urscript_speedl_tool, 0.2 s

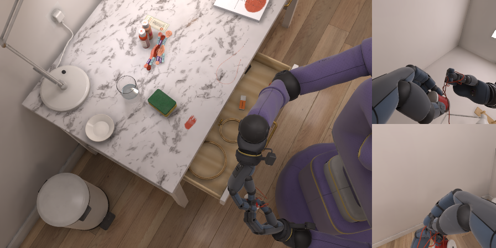R 104 930 109, 45 60 -66, -88 17 -45, 0, tips 16 40 105, 26 41 107, 7 41 107. L 117 998 115, -46 -38 80, 71 38 59, 8, tips 19 -27 105, 26 -50 106, 7 -50 106. Camera 1976, -7 94 34, 100 7 0

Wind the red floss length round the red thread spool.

speedl(in_tool([-0.062, 0.146, 0.003, 0.58, 0.24, -0.06]), a=5) # right
rq_move(255) # right
set_thumb([0.000, 0.000, 0.000]) # right
set_index([0.000, 0.000, 0.000]) # right
set_middle([0.000, 0.000, 0.000]) # right
speedl(in_tool([0.000, 0.000, 0.000, 0.00, 0.00, 0.00]), a=5) # left
rq_move(255) # left
set_thumb([0.000, 0.000, 0.000]) # left
set_index([0.000, 0.000, 0.000]) # left
set_middle([0.000, 0.000, 0.000]) # left
